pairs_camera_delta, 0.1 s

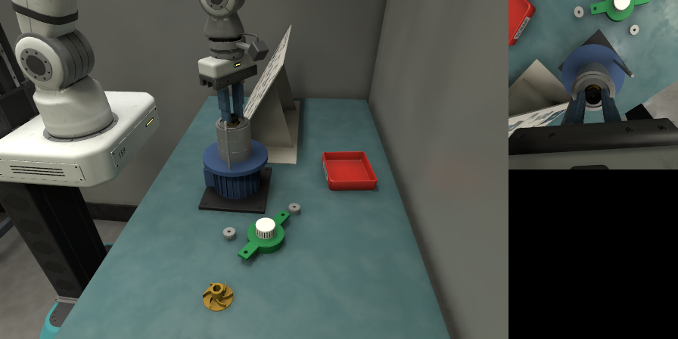R -46 -116 679, 3 82 57, -68 44 -59, 24. Base. Camera 491, -3 -82 -57

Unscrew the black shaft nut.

position x=+0 y=+0 z=+0 rotation rx=-0.6 ry=-14.7 rz=-10.3 grip=+15 | base forward=+0 left=+0 turn_left=+0.0
